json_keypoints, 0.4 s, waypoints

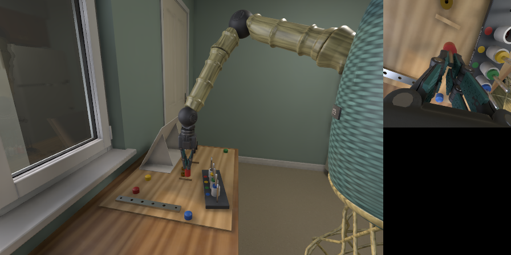R 681 -199 141, 0 1 -100, -95 -32 0, 9. Base. Camera 332 539 563, 39 -88 -28, -91 -41 1
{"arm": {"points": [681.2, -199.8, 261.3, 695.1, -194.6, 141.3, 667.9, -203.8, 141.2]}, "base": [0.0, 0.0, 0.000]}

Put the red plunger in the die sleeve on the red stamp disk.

{"arm": {"points": [614.2, -272.5, 282.1, 623.9, -268.1, 162.1, 605.3, -276.2, 162.0]}}
